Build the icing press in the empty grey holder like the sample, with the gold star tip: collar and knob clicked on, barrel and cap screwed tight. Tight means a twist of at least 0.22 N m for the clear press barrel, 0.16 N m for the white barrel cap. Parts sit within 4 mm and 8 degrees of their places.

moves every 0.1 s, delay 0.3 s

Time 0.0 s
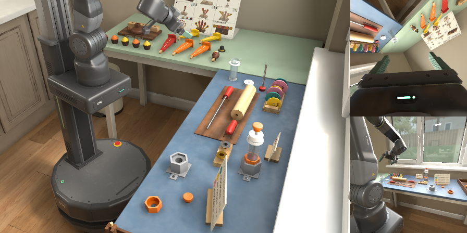C535 R508628587549557566445462574110e416537587

hold
R501501494497499499500
R503503484493498496500
R505506469487496493500
R506508456481494491500
R505509444476492491500
R504509434472490491500
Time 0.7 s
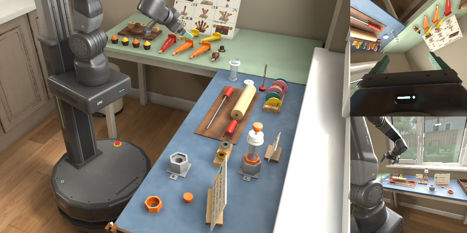C535 R509629582550560563442469575110e417537587

R502508428470488491500
R498507427470487492500
R494505427470487494500
R491503427471487497500
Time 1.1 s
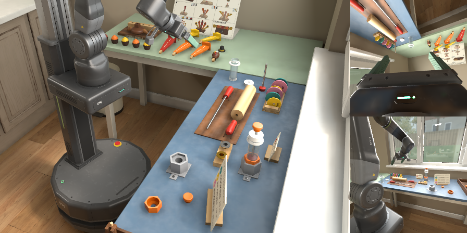C535 R511632557551573545430505571110e422537583

R488501428471486499500
R485500428472485500500
R481498429472485502500
R478497430473485504460
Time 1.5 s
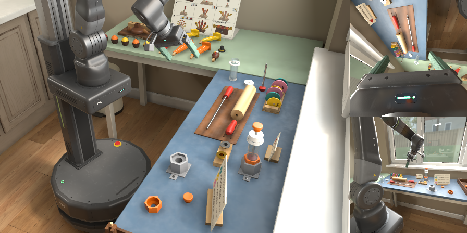C535 R508634526550584522419536547110e426538576

R475495432474485506500
R473493432474484508500
R470491434475484510500
R467490435476484511500
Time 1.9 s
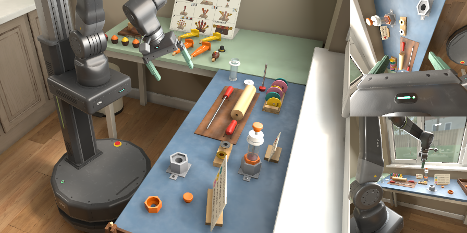C535 R500633496544590499411544512110e429540569

R466490440478485512500
R467489446481486512500
R470489455484488511500
R473490463486490510500
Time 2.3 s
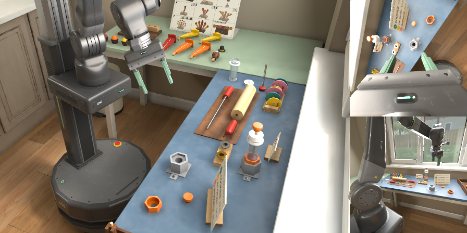C535 R487630468534591477407529476070e431542562

R479492473489493509500
R485494481493495507500
R491496490496497504500
hold
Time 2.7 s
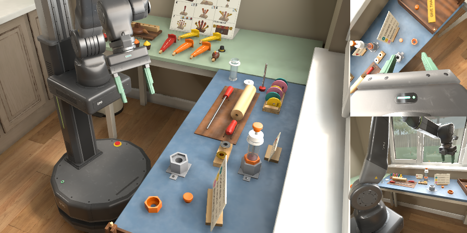C535 R475626450525589462410507457070e431544556

R499498501
hold
R499499501
hold
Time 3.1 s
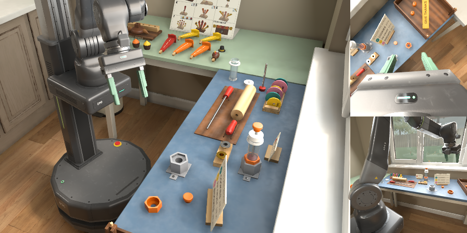C535 R472625446522588459412500453070e431545554

hold
R499499502
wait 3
R500500502
R500505502e500506501
R500512501e500514501
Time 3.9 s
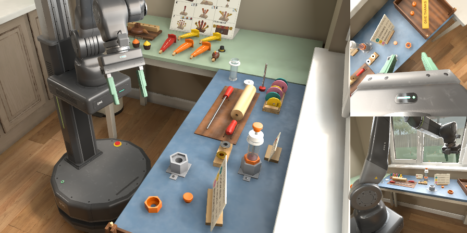C535 R471625446522588459411500454070e430545554

R499518501e500520500
R499522501e500521500
R500526501e501522499
R500524501e501522499
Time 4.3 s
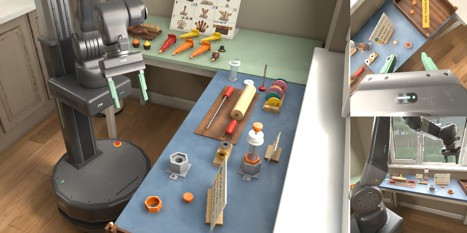C535 R471629446522588459411500454070e430547554

R500522501e500521500
R499519502e500520501
R499519502e500520501
R500520501e500521500
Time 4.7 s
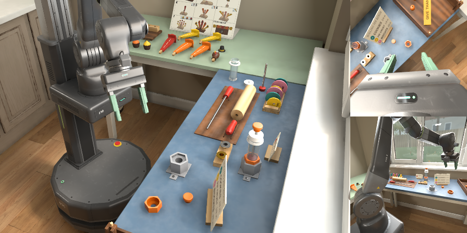C535 R471640446522588459411500454070e431557554

R500520501e500521500
R500520501e500521500
R499518501e500521501
R499520501e500521500
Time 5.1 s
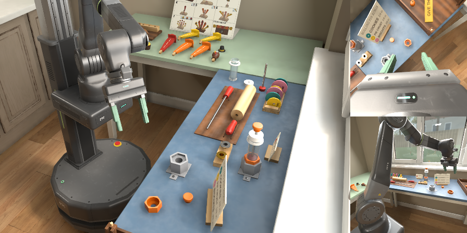C535 R471649446522588459411500454070e431565554

R500520501e500521500
R500520501e500521500
R500517501e500521501
R500513501e499520502
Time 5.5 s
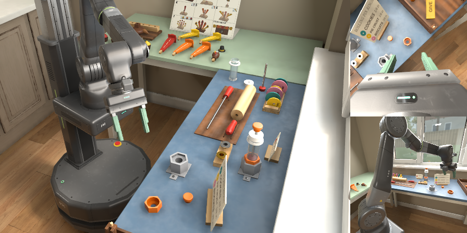C535 R471657446522588459411500454070e431574554

R500507502e499513502
hold
R499499501
hold
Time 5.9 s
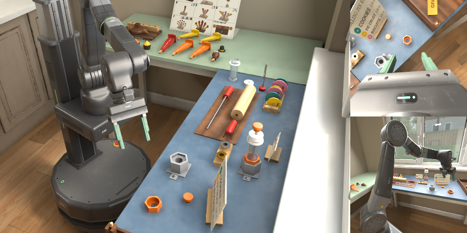C535 R471665446522588459411500454070e431583554

hold
hold
R504508494
R510517486500499500500
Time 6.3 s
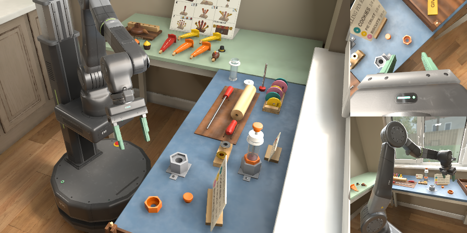C535 R471665446522588459411500454070e430584554

R515528477500498500500
R518534472499497500500
R518538472
R517538474500498500500
R515538479500498500500
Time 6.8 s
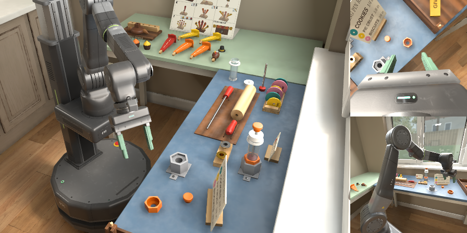C535 R475671441522588459412500452070e434588547

R511537483499498500500
R507531490499498500500
R503522496
R501511499
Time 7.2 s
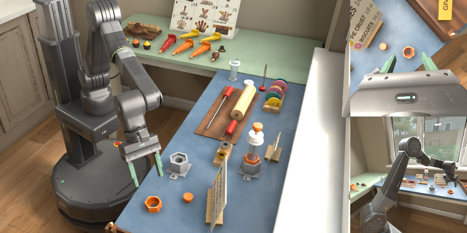C535 R482688429523589460414500449070e442598533

R500503501
hold
hold
R500499501
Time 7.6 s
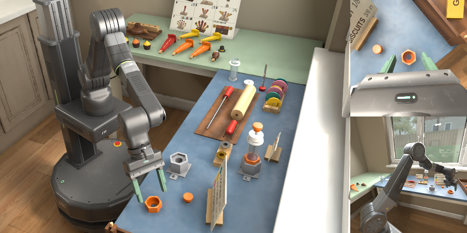C535 R484698426524588460415500448070e445603528

hold
hold
R501499501
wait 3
R500506501
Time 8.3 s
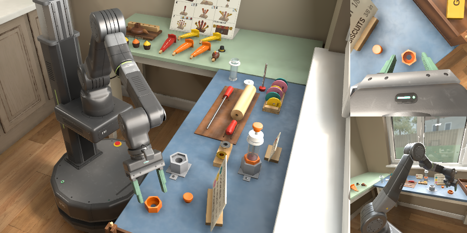C535 R484698426524588460415500448070e445603528

R500513501
R500517502
R499515502500499499467
R499511502
R499507501500500500500
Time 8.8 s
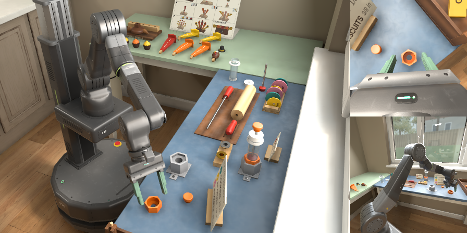C535 R485701426524588460415500448070e446604527

hold
hold
hold
hold
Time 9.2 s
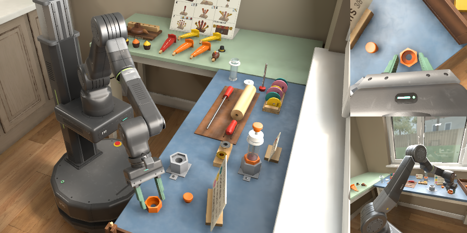C535 R484707426525588460415500447046e446606525

R500500501500500500490
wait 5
R502488504500498500500
R505476508500495500500
R512465519500490500500
R518464532501485501500
R524467544501483501500
R527473551500482500500
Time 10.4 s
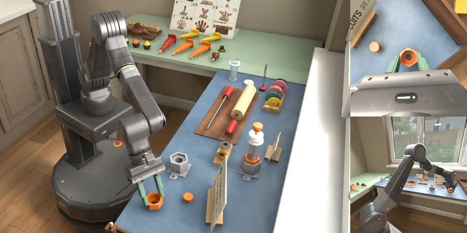C535 R485702427526588461417500445045e446604527

R526480554500481499500
R523486554500481499500
R519497551501481500500
R515508544500482500500
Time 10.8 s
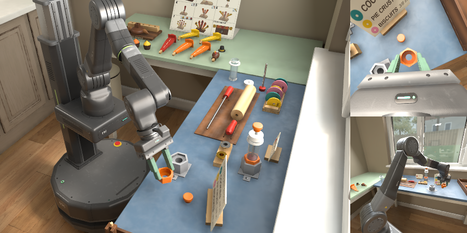C535 R495689444534589468432500427045e444595539

R509516528500487499500
R504518514500493499500
R500512504501497500500
hold
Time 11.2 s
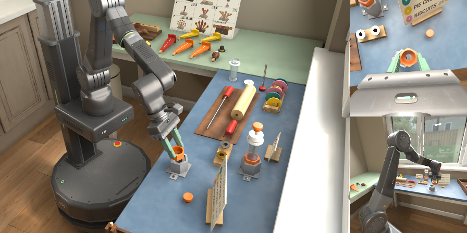C535 R504687465541588478454500411045e442589549

R499499500
hold
hold
R499501501
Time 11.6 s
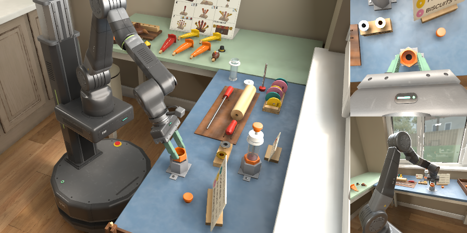C535 R505693468543588482460501408045e443590548

R499504501499500500500
R499507501
R500507501
R500504501
hold
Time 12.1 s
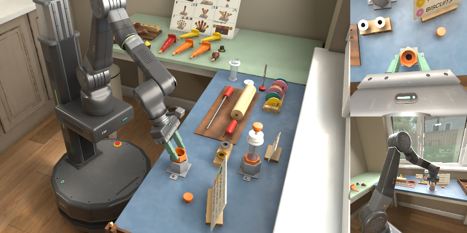C535 R505693468543588482460500408045e444590548

hold
R499502500
R499505500
R500507501
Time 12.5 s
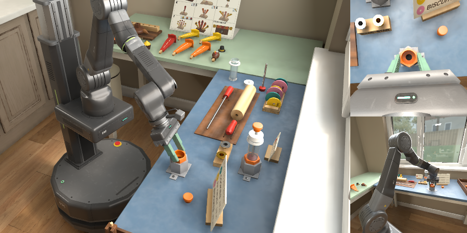C535 R505696468543588481460500408045e444591548

R500508501
R500511501
R500514501
hold
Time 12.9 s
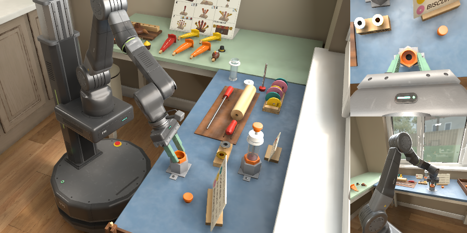C535 R505696468544588481460500408045e445591547

hold
hold
R499509501
R499505501501500501515
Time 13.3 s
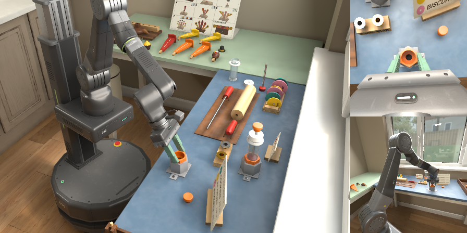C535 R505697468544588481460500408045e445591547

R499502501
R499501501
hold
hold
hold
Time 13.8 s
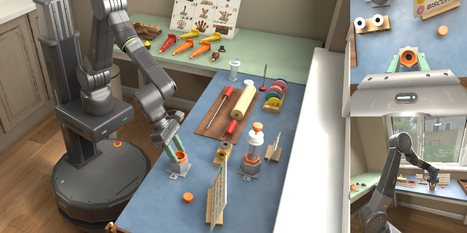C535 R505697468544588481460500408045e444591547

hold
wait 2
R501488501501506502500
R503477501502513503500
R514471502503520503500
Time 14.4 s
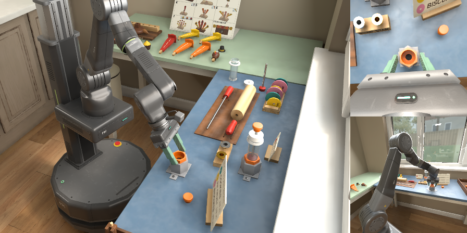C535 R505697468543588482460500408060e445591547

R527472503503525504500
R543480506502527504500
R553489510501527503500
R555498512499527501500
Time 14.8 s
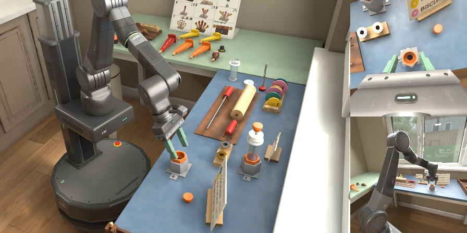C535 R507689468537590477445501416060e445590551

R552505513497526499500
R543513513496525498500
R532519510495524497500
R518521506496520497500
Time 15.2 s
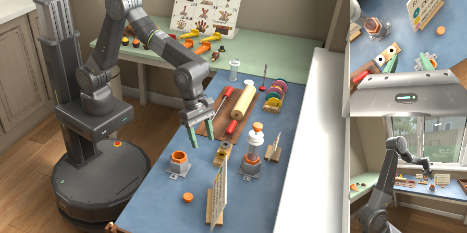C535 R528684471521592467417499444060e458594554

R506519503497514497500
R500511500498507498500
hold
hold
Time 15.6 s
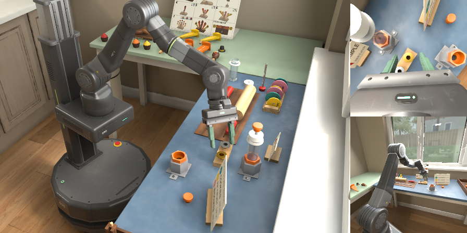C535 R542691475511589456403499474060e471602555

hold
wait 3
R498499500
hold
hold
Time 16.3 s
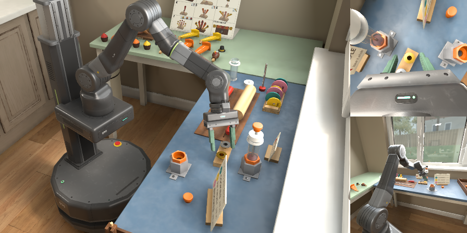C535 R542694475509588454402500480060e473603555

hold
R499507500
R499513500501500500500
R499516500
R499514500500500500472
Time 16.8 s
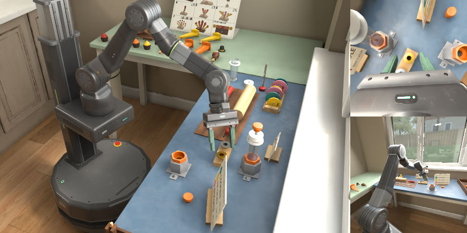C535 R542694475509588454402500480060e473603555

R499511500
R500506500
R499502500
R499500501
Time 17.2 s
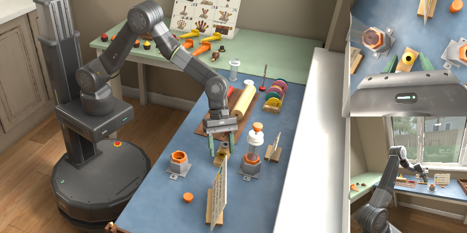C535 R542701475509589455402500480060e474605553

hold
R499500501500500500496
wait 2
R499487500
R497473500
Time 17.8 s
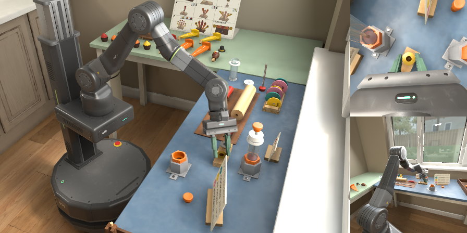C535 R542702475509589455402500480035e475606553

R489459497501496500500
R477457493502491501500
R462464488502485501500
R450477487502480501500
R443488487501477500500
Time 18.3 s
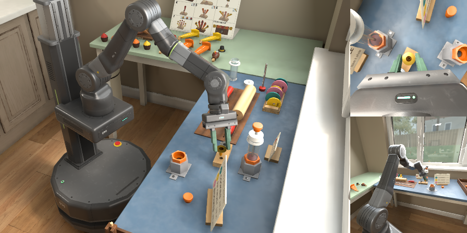C535 R540693475510589455402500478036e471602555

R444496489500477499500
R452507493498480499500
R462516496498485499500
R478522498498491500500
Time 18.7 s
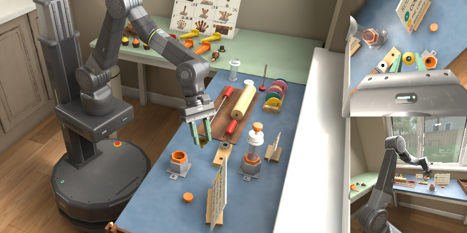C535 R521682469521590462412500453035e454592555

R492522500
R499514501
R500504501
hold
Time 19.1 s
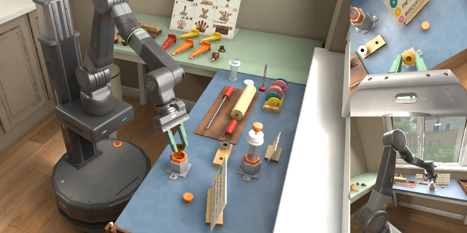C535 R505688467531589465425500434035e445588554

hold
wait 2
R500503501501500500500
R500507501502500501513
R500506501
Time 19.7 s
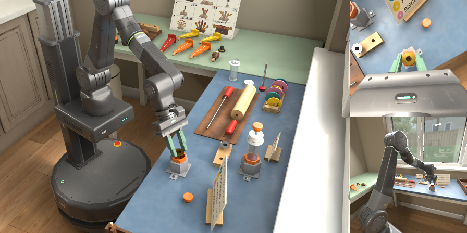C535 R505691467531589465425500434035e446589553

hold
hold
hold
hold
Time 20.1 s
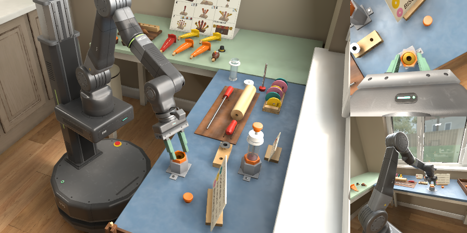C535 R505694467530590467425500434048e447590552

hold
R510497508500495501510
R522494516500490503500
R534491526499485504500
R541489534499481505500
R544487540499478506500
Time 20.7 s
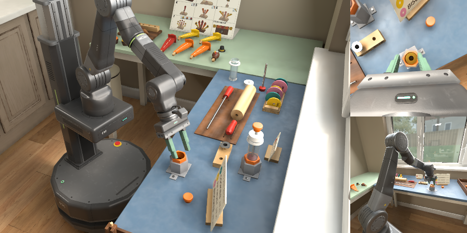C535 R508693469530590468428500430048e447590552

R544488543499477507500
R543488544499476506500
R541488546499477506500
R538488547498477505500
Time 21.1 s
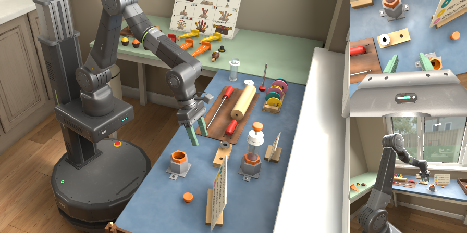C535 R526689483531592476451493413058e452590557

R537489548498477505500
R534489549499478505500
R531490550499478505500
R528489551499478504500
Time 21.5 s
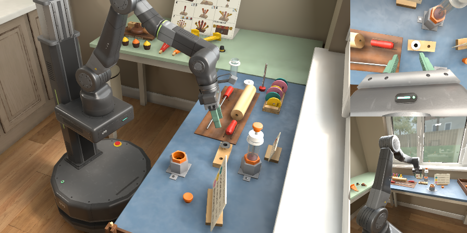C535 R543684503529594484484488402058e459591564

R527490551498478504500
R525490551498478505500
R522491552499479505500
R519491552499479504500
